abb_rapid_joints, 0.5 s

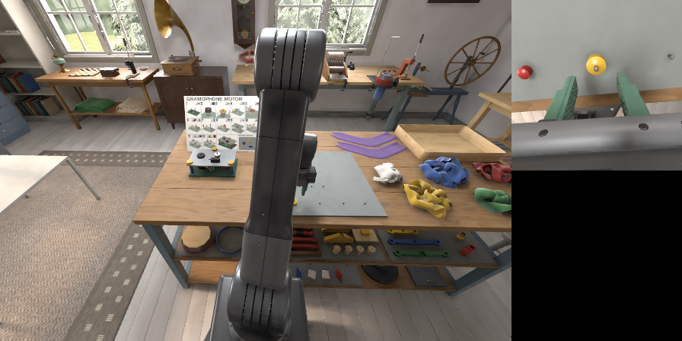R joints 9 35 100 0 46 -11, 470 -133 82, 0 0 -100, 2 -100 0, 45. Torso joints 430. Base. Head 3 41. Camera -85 3 679, 75 3 -66, 5 -100 0
MoveAbsJ [9.3,34.6,99.6,0.1,46.0,-10.5], vmax, fine, tool0;
g_MoveTo 45.0;
Set_torso [430.0];
Set_base [0.0,0.0,0.0];
Set_head [2.6,41.3];

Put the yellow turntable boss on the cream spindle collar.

MoveAbsJ [9.3,41.1,101.1,0.1,38.0,-10.5], vmax, fine, tool0;
Set_base [0.0,-0.1,0.0];
Set_head [2.5,41.3];
